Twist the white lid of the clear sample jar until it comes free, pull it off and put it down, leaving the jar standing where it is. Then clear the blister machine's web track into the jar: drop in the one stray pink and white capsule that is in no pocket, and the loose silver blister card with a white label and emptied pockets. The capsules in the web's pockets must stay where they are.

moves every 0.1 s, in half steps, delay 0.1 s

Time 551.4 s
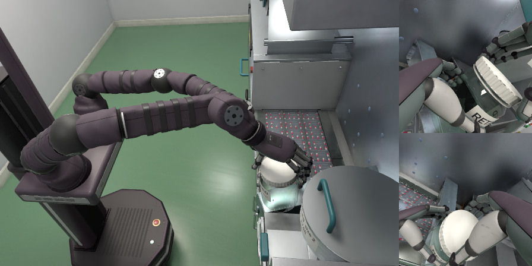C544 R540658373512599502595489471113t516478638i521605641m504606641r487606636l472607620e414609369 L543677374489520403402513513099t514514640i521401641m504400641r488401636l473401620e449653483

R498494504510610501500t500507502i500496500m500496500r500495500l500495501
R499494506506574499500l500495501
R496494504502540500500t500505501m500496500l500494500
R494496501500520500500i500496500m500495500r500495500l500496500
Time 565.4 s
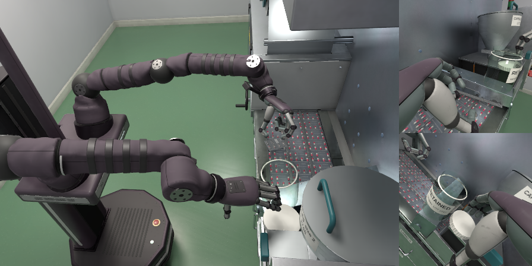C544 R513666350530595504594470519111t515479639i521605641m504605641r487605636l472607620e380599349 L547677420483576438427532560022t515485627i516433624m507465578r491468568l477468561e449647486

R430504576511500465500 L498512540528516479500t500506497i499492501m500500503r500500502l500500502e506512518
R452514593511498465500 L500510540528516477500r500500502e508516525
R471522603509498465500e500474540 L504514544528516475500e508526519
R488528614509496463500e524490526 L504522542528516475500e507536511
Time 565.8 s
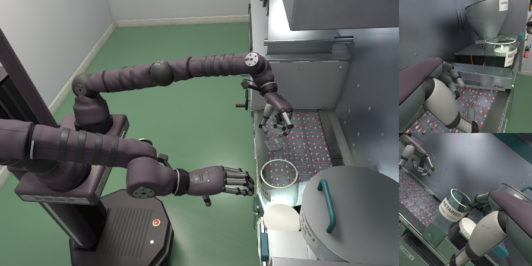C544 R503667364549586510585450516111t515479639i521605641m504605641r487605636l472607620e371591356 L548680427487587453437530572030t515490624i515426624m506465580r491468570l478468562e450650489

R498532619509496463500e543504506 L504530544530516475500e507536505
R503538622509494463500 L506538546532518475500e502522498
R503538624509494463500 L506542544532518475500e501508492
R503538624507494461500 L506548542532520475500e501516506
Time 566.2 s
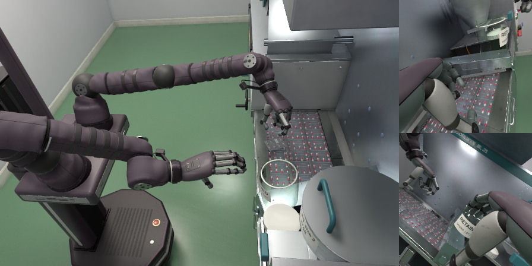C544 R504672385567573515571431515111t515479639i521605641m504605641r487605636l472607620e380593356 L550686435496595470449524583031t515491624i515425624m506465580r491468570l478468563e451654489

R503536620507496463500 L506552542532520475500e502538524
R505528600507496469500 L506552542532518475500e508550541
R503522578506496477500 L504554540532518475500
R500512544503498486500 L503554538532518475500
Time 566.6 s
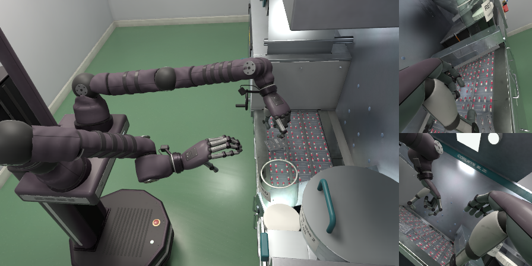C544 R505677404580557520555418514111t515479639i521605641m504605641r487605636l472607620e394604352 L553696443508599488462514592031t515491624i515425624m506465580r491468570l478468563e452662496

R498504522 L503550538530518477500
L503542532524516482500
L500532524517512486500
L499518514509506491500
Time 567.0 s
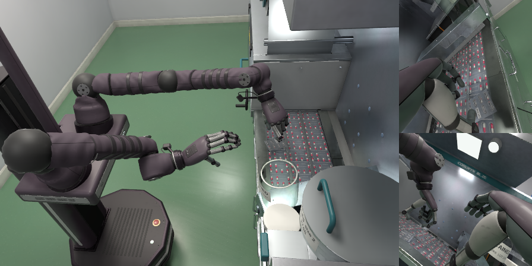C544 R506679409582553521551415513111t515479639i521605641m504605641r487605636l472607620e397606352 L554705450521598504473502596031t515491624i515425624m506465580r491468570l478468563e452667502

hold
hold
hold
hold
hold
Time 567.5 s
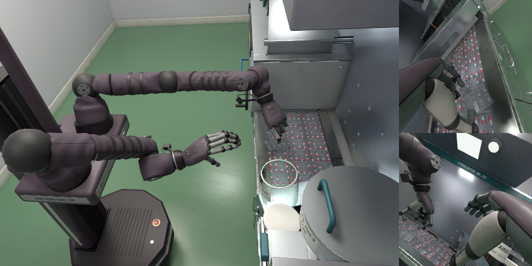C544 R506679408582553521551415513111t515479639i521605641m504605641r487605636l472607620e397606352 L555706451524597506475500597031t515491624i515425624m506465580r491468570l478468563e452669503

hold
R500498500
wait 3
L504510500
L512524495
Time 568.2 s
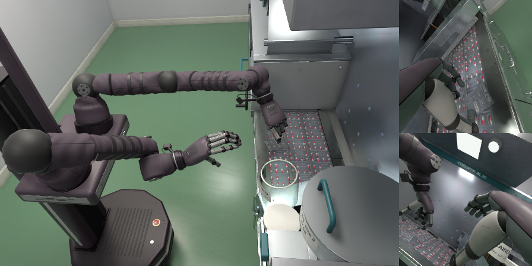C544 R506679408582553521551415513111t515479639i521605641m504605641r487605636l472607620e397606352 L555707451524597506475500597031t515491624i515425624m506465580r491468570l478468563e452668502

L517538492
L517540492
L512536495e494470412
L504528498e493474426
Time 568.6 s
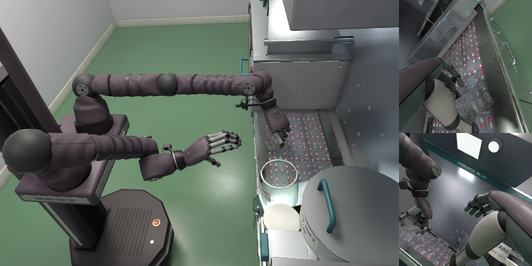C544 R506679408582553521551415513111t515479639i521605641m504605641r487605636l472607620e397606352 L558713450523597506475500597031t515491624i515425624m506465580r491468570l478468563e452666495

Le494482452
hold
hold
L494498503
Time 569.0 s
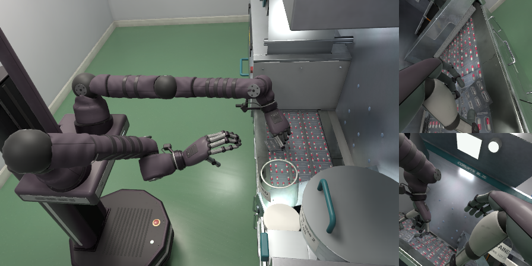C544 R506679408582553521551415513111t515479639i521605641m504605641r487605636l472607620e397606352 L559716450523597506475500597031t515491624i515425624m506465580r491468570l478468563e451662485

hold
hold
hold
L494504501e503512512
L494508501e503516514
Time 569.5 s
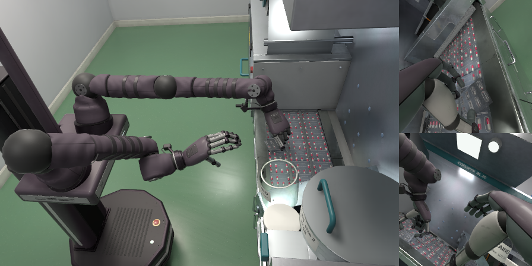C544 R506679408582553521551415513111t515479639i521605641m504605641r487605636l472607620e397606352 L559716449523597506475500597031t515491624i515425624m506465580r491468570l478468563e451662485

L494512503e501516512
L494512503e500510502
L494512503e502508504
Re504500498 L494514501t500501500e501508508
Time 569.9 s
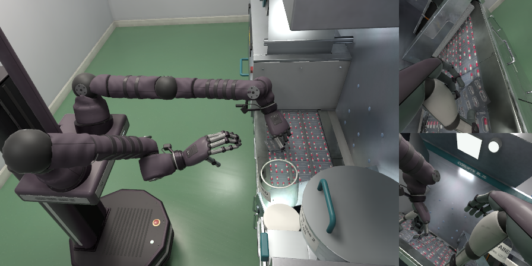C544 R506679408582553521551415513111t515479639i521605641m504605641r487605636l472607620e397606352 L559718449523597506475500597031t515490624i515425624m506465580r491468570l478468563e451664486

L494498503e500500500
Lt501501501
hold
hold
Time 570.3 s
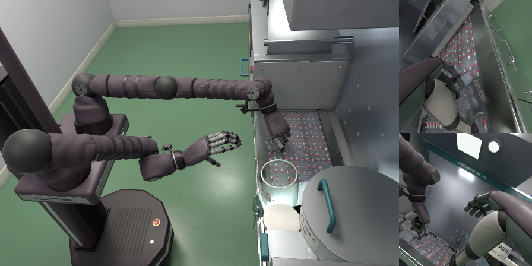C544 R506679408582553521551415513111t515479639i521605641m504605641r487605636l472607620e397606352 L559718449523597506475500597031t515491623i515425624m506465580r491468570l478468563e451664486

Lt501501501
hold
Lt500495498i500505498
hold
hold
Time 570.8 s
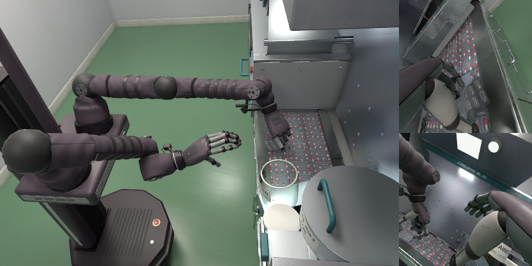C544 R506679408582553521551415513111t515479639i521605641m504605641r487605636l472607620e397606352 L559718450523597506475500597028t516489623i515428623m506465580r491468570l478468563e451664486

Lt499495499i500505500
L494496501t500495499i500505500
Li500502500
Lt500499500i501502499m500500499r500500499
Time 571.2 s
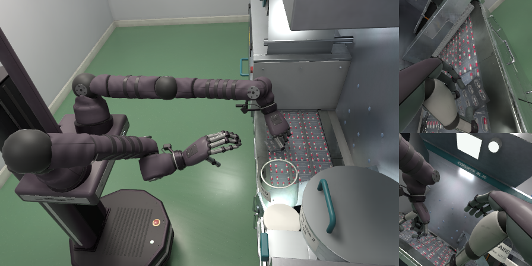C544 R506679408582553521551415513111t515479639i521605641m504605641r487605636l472607620e397606352 L559718450523597506475500597023t515485622i515431623m506465580r491468570l478468563e451664486

L494500503t500496499i501505497m500500496r500500496l500499497
Li501506497
L494502501t500495499m500500496r500500496l500500497
L494502501m500500496r500499496l500499497
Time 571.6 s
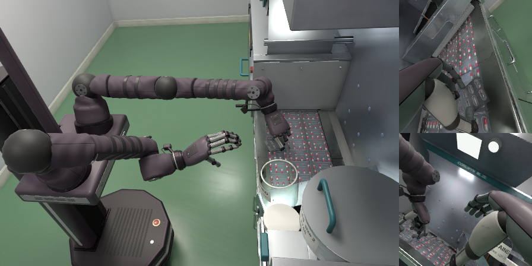C544 R506679408582553521551415513111t515479639i521605641m504605641r487605636l472607620e397606352 L559718450523597506475500597023t515485622i515431622m506465577r491468567l478467560e451664486

L494504501m500500496l500499497
Lm500500496r500499497l500499497
L494502503m500500496r500499497l500499497
hold
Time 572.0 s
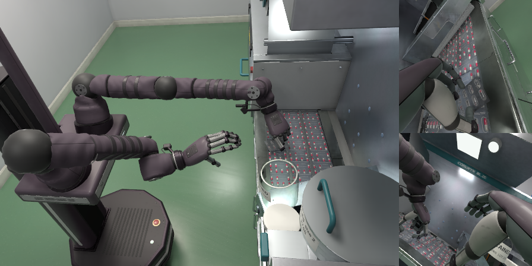C544 R506679408582553521551415513111t515479639i521605641m504605641r487605636l472607620e397606352 L559718449524597506475500597023t515485622i515431622m507465572r491467563l478467557e451664485

Lm500499496r500499497l500499497
hold
Lm500499497r500499498l500499498
hold
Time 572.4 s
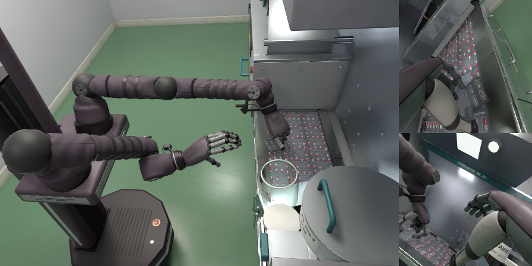C544 R506679408582553521551415513111t515479639i521605641m504605641r487605636l472607620e397606352 L559718449524597506475500597023t515485622i515431622m507464567r491465559l478465553e451664485

Lm500499499r500498498
Le501506510
Rt500499500i500501500r500490500l500498501 Le501506510
Rt501498499i501503500m501502500r501457491l499475506 Le501506510
Rt501497499i502504500m502503500r502434466l501437494 Le501506510
Rm502504500r503441440l504426461 Le501506510
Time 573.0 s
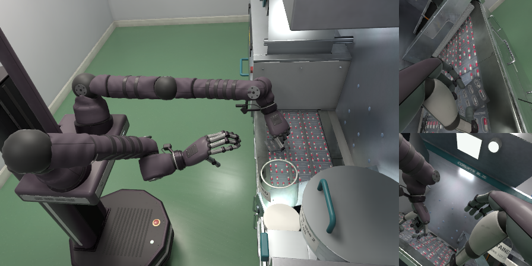C544 R506679408582553521551415513114t515477638i522607641m504606641r488577632l472592625e397606352 L559718449524597506475500597024t515485622i515431622m507463566r491463557l477465552e451664485

Rr502471448l505454441 Le501506510
Rr502493470l504487451 Le501506510
Rt500499500r501500489 Le501506510
Rl501501493 Le501506510
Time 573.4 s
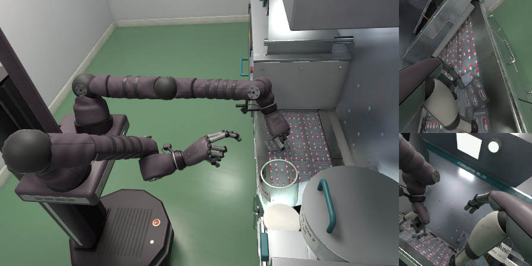C544 R506679408582553521551415513115t515476638i523609641m506609641r491533575l477530570e397606352 L559718449524597506475500597024t515485622i515431622m507463566r491463557l477465552e451664485

Rt500510502i500489500m500488500r500500498 L496496502e505518538
L486496499e506534588
Rt499517502i500489500m500489500 L474500498e508544610
Rt499513501i500489500m500489500 L463504493e502534596
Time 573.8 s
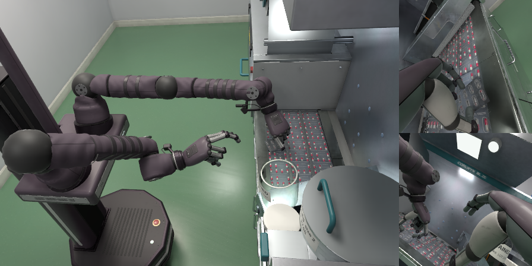C544 R506679408582553521551415513102t516484639i523600641m506600641r491532570l478531563e397606352 L559717449524597506475500597022t515484622i515432622m507463566r491463557l477465552e451666491

Rt500511500i500489500m500488500 L455502490t500498500i500502501e497532581
Rt500509500i500489500m500488500 L449500486500502500500i500501501
Rt500508500i500489500m500488500 L443500487r500500501
Rt500512500i500488500m500488500 L441500487
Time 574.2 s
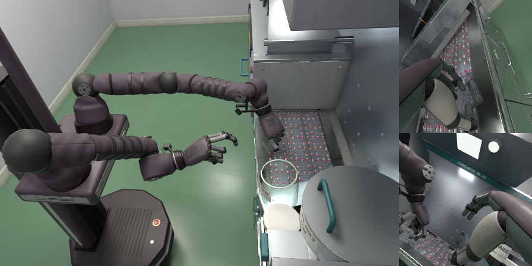C544 R506679408582553521551415513071t515499640i523586641m506585641r491532570l478531563e397606352 L551718448524597506475500597015t515480621i516437621m507463566r491463557l477465552e451673511

Ri500488500m500487500 L443500487r500501501
Rt500507500i500488500m501487500 L451500488t500496499i500503500m500500501
Rt500505500i500487500m501487500 L469500493
Rt500505500i500487500m500488500 Li500502501
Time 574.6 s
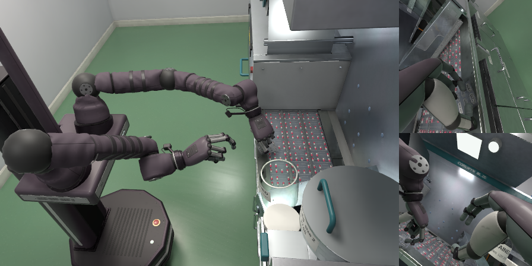C544 R506679408582553521551415513045t515510640i523570641m506569641r491532570l478531563e397606352 L542718445524597506475500597012t515478621i516439620m507463566r491464558l477465552e449675520

Rt500506499i500494499m500494499 L496500500t500503502i499496503m500501503r500501503l500501502
Rt500507499i500495499m500496499 Lt500509505i499488507m500501507r500502506l500502505
Rt500510500i500497500 Lt500516507i499484507m500501507r500502506l501504508
Rt500502500i500498500m500497500l500500499 Li499483507m500500508r500501507l500503507
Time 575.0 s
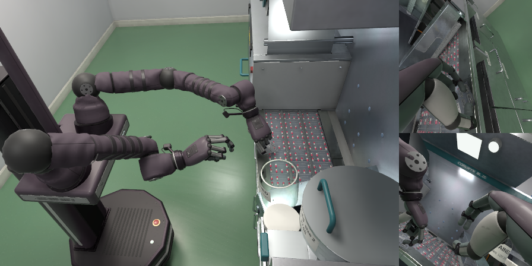C544 R506679408582553521551415513027t515518639i523560640m507560640r491532570l478531563e397606352 L541717445524597506475500597017t515483624i516437622m507464572r491466562l478466556e448675520

Rt501512498i499492498m499492498r500500497l500501497 Lt500508502i499482507m500501507r500501506l500501505
Rt500503500i500498500m500499500r500500499l500500499 Li499484507r500501505
Rt501513497i499494498m500496498r500500498l500500499 Lt500501500i499484506
Rt499498501i501504501m500505501r500500502l500500502 Li499485506
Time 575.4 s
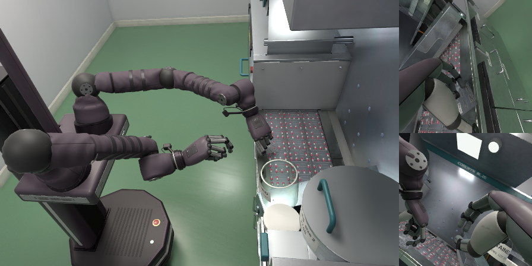C544 R506678409582553521551415513013t516527639i523555640m506555639r491532569l478532561e397606352 L541716445524597505475501597033t515493627i516426626m506465580r491467570l478468562e448675520

hold
Rl500500501 L498506498i499488505
L500484498i500499501e501496490
L500464500t500493494i500510494e503484490
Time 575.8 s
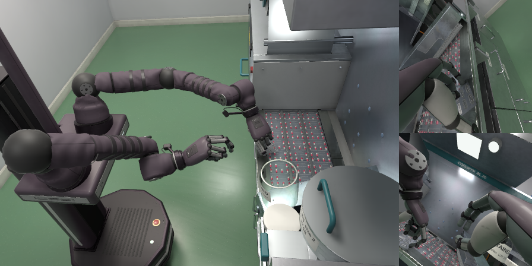C544 R506679408582553521551415513018t515526639i524558640m506558640r491532570l478532563e397606352 L541717445524597505475501597038t515493628i514416630m506465580r491468570l478468562e448675520

L506446503504500496500t501488494i501518492e503476492
L515434513503500492500t500490495i501516493e503470494
L533430527505500484500t500496499i501510498
R499500506500500498500 L550424538506500475500t500499500
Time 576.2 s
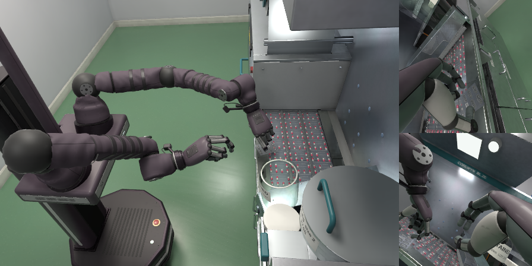C544 R506679408582553521551415513019t515525639i524558640m506559640r491532570l478532562e397606352 L542710446526596507475500597020t515483622i515431623m506465580r491468570l478468562e449672520

R506504522503500490500 L560420547509500469500
R514508545504500480500 L567418550509500465500t500498500
R524514570507500469500 L567420552509500465500t500502499i500501499e502472498
R532518590511500461500 L569420552509500465500t500499499i501504498m500500498r500500498l500500499e501476492
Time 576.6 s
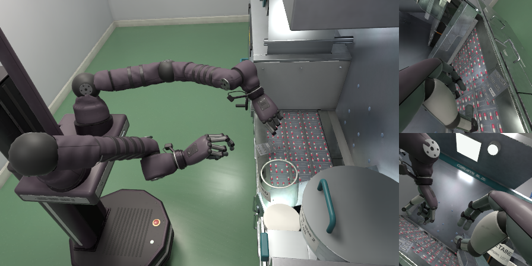C544 R508679413586546522545411512019t515525639i524558640m506559640r491532570l478532562e405613352 L555694454543589511475500597016t515481622i516435623m506465580r491468570l478468562e449664520

R537520599512500457500 L569420552509500465500t500499500i500500499m500500501r500501500l500500501
R539522601512500455500 L567422552509500465500i500499500m500500501r500500501
R539520601512500455500 L565422549509500465500i499498501m500500501r500500501l500500501
R535520595510500457500 L560428547509500467500
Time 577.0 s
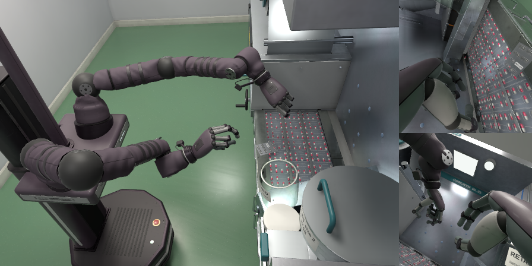C544 R514681428594525524525403506019t515525639i524558640m506559640r491532570l478532562e419629355 L567682462558580515476500597015t515481622i516436622m507465580r491468570l478468563e449660519

R527518580509500465500 L548442538508500473500
R519512559506500473500 L535456527504500482500
R509506531 L515474515503500490500
L505488506
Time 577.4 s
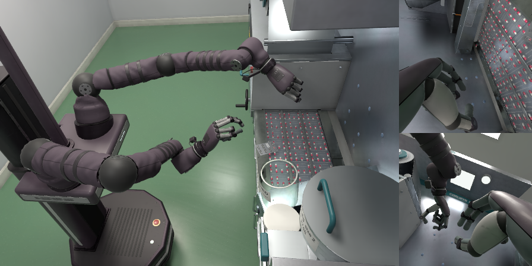C544 R521683443597501524501400501019t515525639i524558640m506559640r491532570l478532562e433648367 L577670470571568518476500597015t515481622i515436623m507465580r491468570l478468563e450655516

R498498502
hold
hold
hold
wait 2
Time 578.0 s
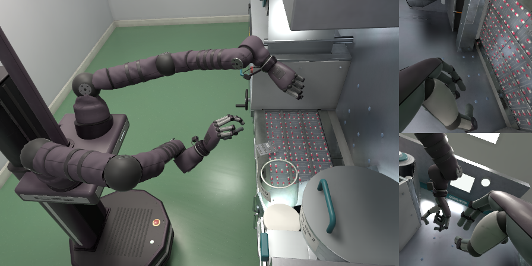C544 R521683444597500524500400501019t515525639i524558640m506559640r491532570l478532562e433649368 L578670470572567519476499597015t515481622i515436623m507465580r491468570l478468563e450655516

R498496498
L496498498
hold
L496498498
hold
Rt500499500i500501500m500501500 Lt500501500i500499500
R498512498 L489504493498500504500t500510502i500489502
R496534498 L478516484497500512500e501506490
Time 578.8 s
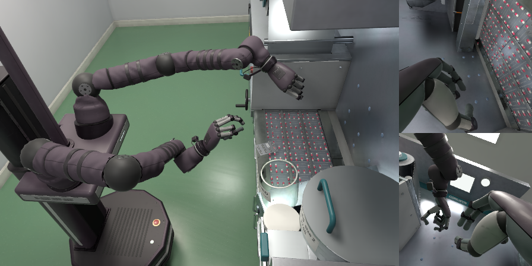C544 R521683444597500524500400501019t515525639i524559640m506559640r491532570l478532562e433649368 L578670470572567519476499597016t515481622i515435623m507465580r491468570l478468563e450655516

R496564496 L463530471494500523500t500508502e503510486
R494590497 L450542462491500533500
R494604497 L442548455489500539500t500501500
R494606497 L437550451490500541500
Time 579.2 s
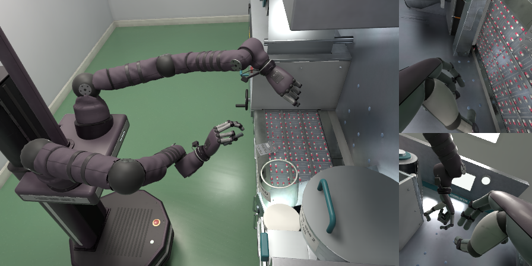C544 R521695443597500524500400501020t515524639i524559640m506560640r491532570l478532562e435659370 L571676465561577516476500597031t515491624i515425624m507465580r491468570l478468563e450657514

R494592499 L435554451490500543500
R494572499e503566512 L435556451490500543500
R496546498e501548508 L435560451490500543500
R496522498502500500500 L437566449490500543500e507524463
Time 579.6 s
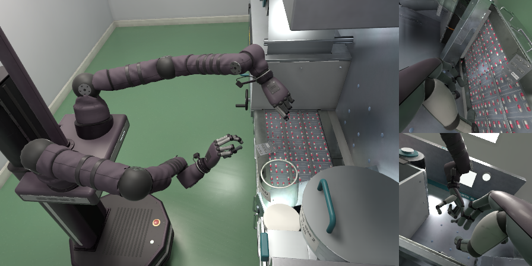C544 R520711443597500524500400501020t515524639i524559640m506560640r491532570l478532562e436670372 L560687456540591510476500597031t515491624i515425624m507465580r491468570l478468563e451658511

L442576453490498541500e503532464
L446588457491500537500
L457584466493500529500
L470564475494500521500
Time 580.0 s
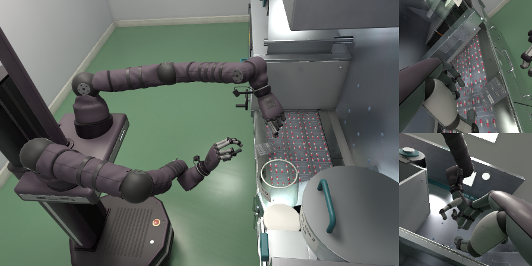C544 R520713443597500525500400500020t515524639i524559640m506560640r491532570l478532562e436671372 L550699449520598506475499597031t515491624i515425624m507465580r491468570l478468563e451662507

R498496500 L481542486
L489522493499500506500
L494506499
hold
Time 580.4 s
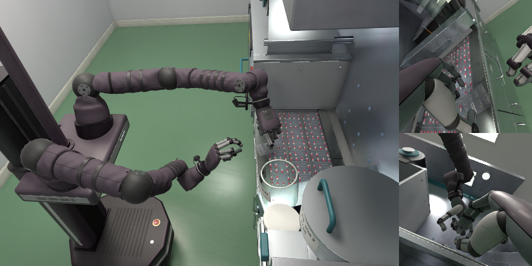C544 R520712443597500525500400500020t515524639i524559640m506560640r491532570l478532562e436671372 L546709445510599503475499597031t515491624i515425624m507465580r491468570l478468563e452666505

hold
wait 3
L496498502
hold
hold
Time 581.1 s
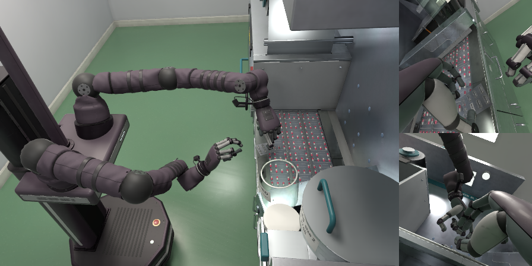C544 R520712443597500525500400500020t515524639i524559640m506560640r491532570l478532562e436671372 L545709445510599503476499597031t515491624i515425624m507465580r491468570l478468563e452666505

hold
L506516497
L512534495
L513544493
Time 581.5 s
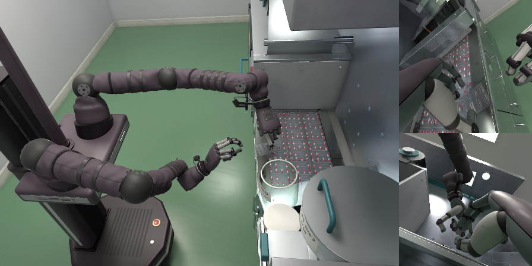C544 R520712443597500525500400500020t515524639i524559640m506560640r491532570l478532562e436671372 L546710445510599503476499597031t515491624i515425624m507465580r491468570l478468563e452666505

L508538495
L502522500
L498510500
hold
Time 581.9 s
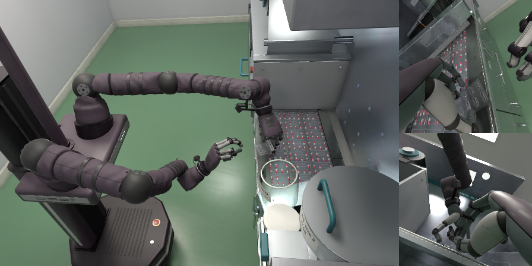C544 R520712443597500525500400500020t515524639i524559640m506560640r491532570l478532562e436671372 L548716445510599503476499597031t515491624i515425624m507465580r491468570l478468563e452667499

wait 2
L496498500
L496502500
L496508500
L496512500
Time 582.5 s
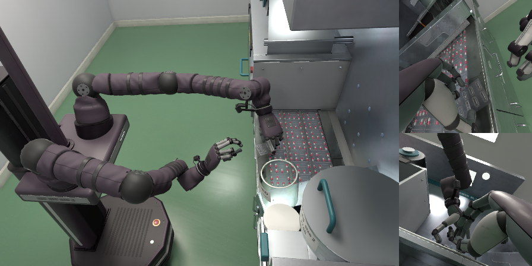C544 R520712443597500525500400500020t515524639i524559640m506560640r491532570l478532562e436671372 L548717445510599503476499597031t515491624i515425624m507465580r491468570l478468563e452668499

L496512500
L496512500
L496498500
Lt501500501
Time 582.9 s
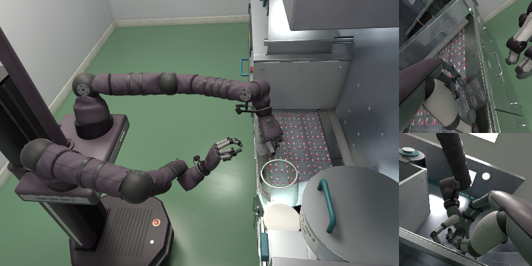C544 R520712443597500525500400500020t515524639i524559640m506560640r491532570l478532562e436671372 L548718445510599503476499597031t515491623i515425624m507465580r491468570l478468563e452668499

Lt501501501
hold
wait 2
Lt500495498i500506498
hold
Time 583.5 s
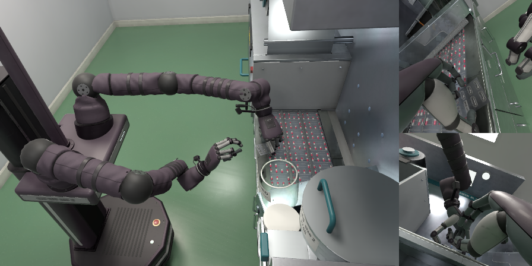C544 R520712443597500525500400500020t515524639i524559640m506560640r491532570l478532562e436671372 L548718444510599503476499597032t515491624i515425624m507465580r491468570l478468563e452668499

Lt500499499i500501500
Lt499498500i500503500m500500499r500500499l500500499
Lt499495500i501506499m500500496r500500496l500500497
L496500500
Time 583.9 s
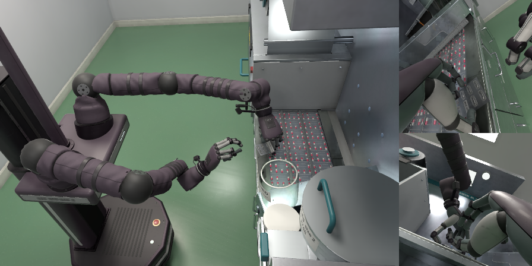C544 R520712443597500525500400500020t515524639i524559640m506560640r491532570l478532562e436671372 L548718444510599503476499597030t516490623i515426624m507465579r491468569l478468562e452668499

L496502500m500500496r500500496l500500497
Lm500500496r500499496l500499497
Lm500500496l500499497
Lm500500496r500499497l500499497
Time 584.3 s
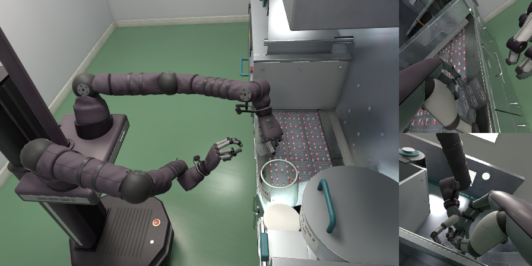C544 R520712443597500525500400500020t515524639i524559640m506560640r491532570l478532562e436671372 L548718444510599503476500597030t516490623i515426624m507465574r491467564l478468558e452668499

Lm500500496r500499497l500499497
hold
Lm500499496r500499497l500499497
hold
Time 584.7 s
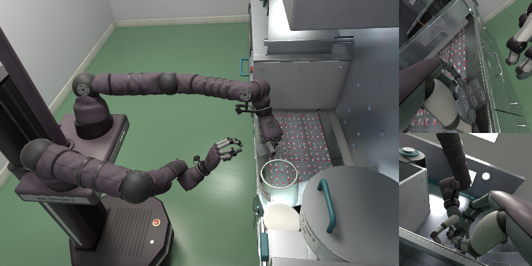C544 R520712443597500525500400500020t515524639i524559640m506560640r491532570l478532562e436671372 L548718444510599503476500597030t516490623i515426624m507465569r491466560l478466555e452668499

Lr500499498l500499498
Lm500498498r500498498l499499499
R500500500
R508504497 L492502501
R516512497 L488502499
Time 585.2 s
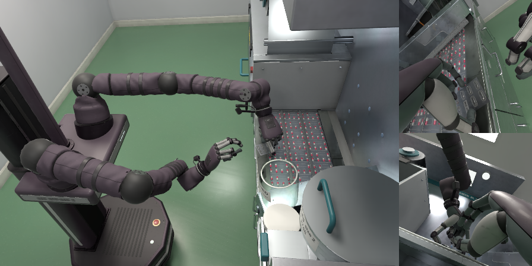C544 R520712443597500525500400500020t515524639i524559640m506560640r491532570l478532562e436671372 L548718444510599503476500597031t516490623i515426624m507462565r491464557l477465552e452668499

R522516494 L482502498
R522516494 L478502496
R522514494 L471502493
R518512494 L465502489
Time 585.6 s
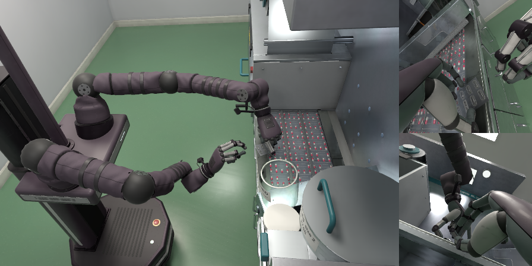C544 R525716442597500525500400500020t515524639i524559640m506560640r491532570l478532562e437674374 L547718445511599503474500597030t515488623i513424625m507462565r491463557l477465552e451669505

R510508497 L461502487
L456504484
L458504482
R494496497 L458506478t500501500i503511496m500501502r500501502
